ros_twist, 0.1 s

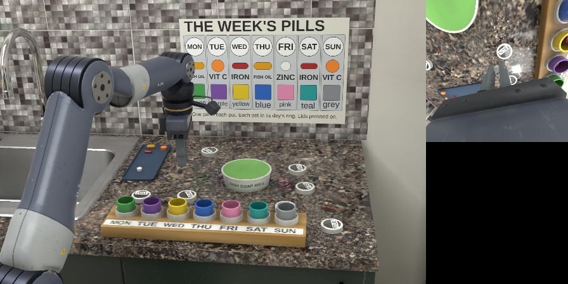R 595 -131 948, 1 0 -100, -99 -15 -1, 12. Base. Camera -657 -502 1535, 90 21 -39, 21 -98 -4

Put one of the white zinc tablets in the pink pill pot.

twist: {linear: {x: -0.168, y: -0.160, z: 0.015}, angular: {x: 0.00, y: 0.00, z: 0.00}}
gripper: {position: 0.000}
cmd_vel: {linear: {x: 0.000, y: 0.000}, angular: {z: 0.00}}
